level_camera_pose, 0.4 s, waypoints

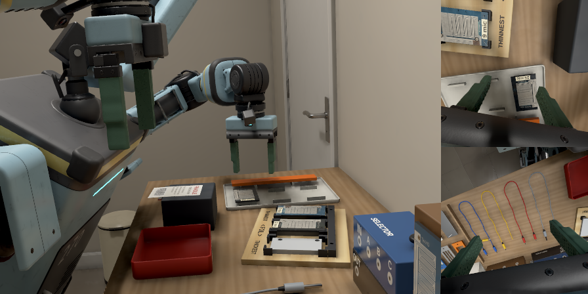R -105 83 538, 0 100 0, 9 0 100, 110. L 59 283 1091, 0 100 -1, -94 0 33, 74. Base. Camera 385, -1 20 98, 100 7 0
R474521384500600500509500600110 L515571523500600499406500533074 B500500500

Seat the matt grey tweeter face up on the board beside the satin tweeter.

L510579535500600500400500498074
